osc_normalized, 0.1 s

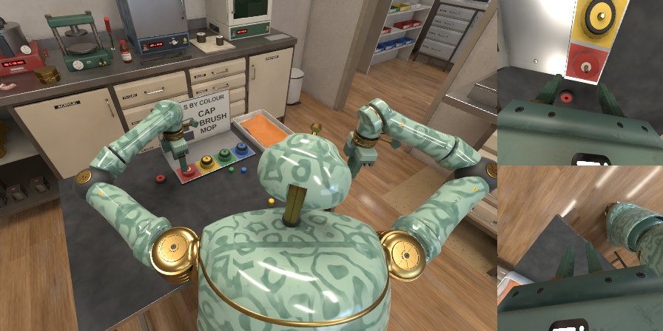R 442 -254 130, 0 0 -100, -100 0 0, 22. L 547 328 69, 0 1 -100, -85 -53 0, 66. Base. Camera -129 101 691, 73 -3 -68, -2 -100 2

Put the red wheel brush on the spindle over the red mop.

[0.000, 0.000, 0.000, 0.000, 0.000, 0.000, 0.60, -0.032, 0.099, -0.012, 0.000, 0.000, 0.000, -0.21, 0.000, 0.000, 0.000]
